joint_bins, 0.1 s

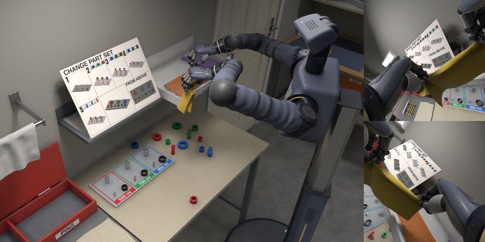R joints 77 44 -61 124 39 -77 54, 565 -101 545, 45 9 -89, 84 29 46, 0, tips 16 39 124, 21 51 126, 4 47 125, -12 47 122, -27 49 110. L joints 120 28 -106 125 48 -90 104, 533 74 543, 44 9 -89, -89 -7 -45, 0, tips 15 -45 122, 22 -56 126, 5 -54 125, -13 -48 122, -27 -50 109. Torso joints 900. Base. Camera 175 1400 1431, 21 -76 -62, -95 -30 4

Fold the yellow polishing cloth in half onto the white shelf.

128 128 128 128 128 128 128 1 128 128 128 128 128 128 128 128 128 128 128 128 128 128 128 128 129 128 129 127 130 127 0 128 128 128 128 128 128 128 128 128 128 128 128 128 128 128 128 128 128 116
